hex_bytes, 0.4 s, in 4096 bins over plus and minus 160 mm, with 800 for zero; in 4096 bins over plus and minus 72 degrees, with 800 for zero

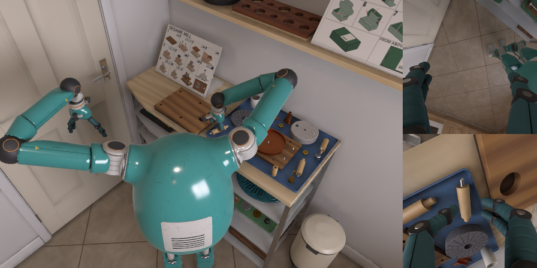R 76 1131 1138, 0 95 31, -47 -27 84, 37, tips 0 -28 146, 12 27 146, -12 26 146. L -483 959 925, 1 100 0, 97 -1 -23, 126, tips 0 75 145, 12 -74 147, -12 -74 147. Base. Camera 1198, 0 73 69, 100 0 0

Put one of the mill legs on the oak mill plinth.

80C7E8844800800800B4D800800800800800800800800800800800800800800800000800800800800800800800800800800800800
